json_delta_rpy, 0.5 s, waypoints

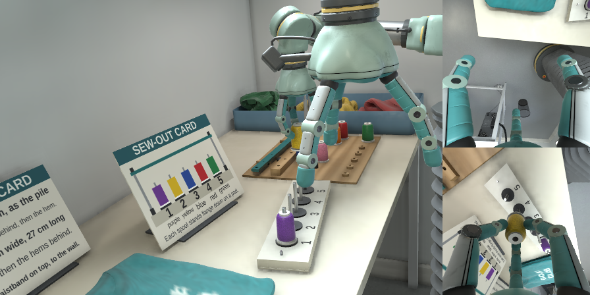R 471 -231 197, -1 0 -100, 4 100 0, 32, tips 0 -25 146, 20 11 146, -20 11 146. L 554 319 321, 0 0 -100, 0 -100 0, 142, tips 0 82 147, 71 -41 147, -71 -41 147. Camera 753 822 506, -9 -95 -29, -99 12 -11

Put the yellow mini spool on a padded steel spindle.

{"right": {"position": {"x": 65.8, "y": 138.3, "z": 19.3}, "rotation": {"roll": 0.1, "pitch": -0.2, "yaw": 0.1}, "grip": 0.12, "thumb": {"thumb_x": 0.0, "thumb_y": 8.0, "thumb_z": -3.0}, "index": {"index_x": -9.7, "index_y": -6.0, "index_z": -4.4}, "middle": {"middle_x": 9.7, "middle_y": -5.0, "middle_z": -4.1}}, "left": {"position": {"x": 0.1, "y": 1.3, "z": -0.4}, "rotation": {"roll": 0.0, "pitch": 0.0, "yaw": 0.1}}}
